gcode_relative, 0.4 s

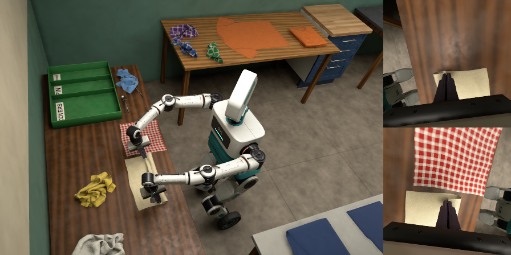R 552 -162 38, -26 2 -97, -96 9 26, 2. L 582 158 40, -26 2 -97, 96 -9 -26, 2. Base. Camera 945 895 1606, -37 -56 -74, -89 43 12

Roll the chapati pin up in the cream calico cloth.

T1 G91 G1 X3.8 Y-1.1 Z-2.0 A-0.6 B-2.9 C0.0 S21.9
T2 G91 G1 X3.7 Y0.1 Z-2.0 A-0.2 B-3.2 C0.0 S22.0
